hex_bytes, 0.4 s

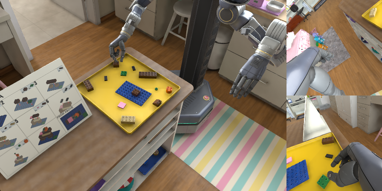R -110 845 956, 16 66 -73, -98 0 -22, 3, tips 15 33 124, 16 60 125, 6 43 74, -10 40 66, -21 39 60. L 410 687 642, 0 100 0, 68 0 74, 96, tips 15 12 123, 21 -106 124, 4 -106 125, -13 -107 122, -28 -104 102. Base. Camera 916, 2 77 64, 100 -3 0

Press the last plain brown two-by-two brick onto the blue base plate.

6AD8707186D48578FAF61800800800800800800800800800800800800800800800800800800800800800000800800800800800800800800800800800800800800800800800800
